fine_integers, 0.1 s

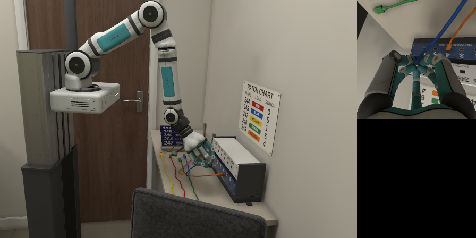R 612 -69 158, 64 -17 -75, 65 63 41, 10, tips 0 -18 144, 18 2 143, 6 8 140, -7 9 141, -8 -4 140. Base. Camera 500 -1167 651, -2 96 -27, 100 4 5
61238,-6937,15778,10918,21639,1885,985,0,-1756,14389,1773,156,14311,615,794,14035,-680,886,14071,-768,-414,14019,0,0,0

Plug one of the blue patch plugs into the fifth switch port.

61310,-5337,16539,9066,22664,2340,0,0,-1125,14068,683,-221,13863,460,573,13894,-531,686,13934,-620,-204,13910,3,3,-1
